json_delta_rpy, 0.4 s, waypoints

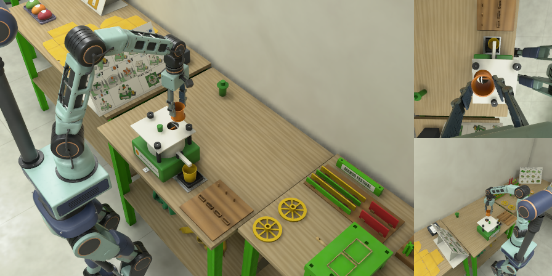R 462 -27 1065, 0 0 -100, -96 -28 0, 53. Base. Camera -288 -1111 2264, 44 53 -72, 77 -64 0

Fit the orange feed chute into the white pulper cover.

{"arm": {"position": {"x": -8.2, "y": 27.7, "z": -42.0}, "rotation": {"roll": 0.2, "pitch": 0.5, "yaw": -0.2}, "grip": 0.32}, "base": {"forward": -0.5, "left": 0.2, "turn_left": 0.0}}
